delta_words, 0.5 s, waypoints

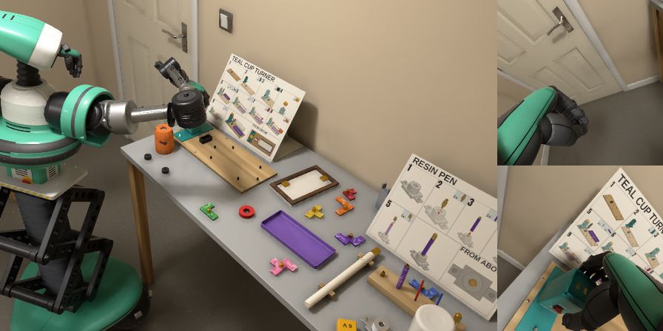R -167 934 1586, 3 100 -5, 73 1 68, 69, tips 15 4 125, 21 89 126, 4 89 126, -12 89 122, -27 92 108. L -654 884 1706, 0 100 1, -50 1 -87, 0, tips 14 -45 123, 21 -54 126, 4 -53 125, -13 -51 122, -27 -53 109. Base. Camera 1068, 4 61 79, 100 -6 0

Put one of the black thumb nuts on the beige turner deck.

R right 6 up 44 near 10 tipaway 0 close 1t500501500i500500500m500500500r500500500l500496501 L right 0t501497500i500502499m500501499r500500500l500500500 B500500500
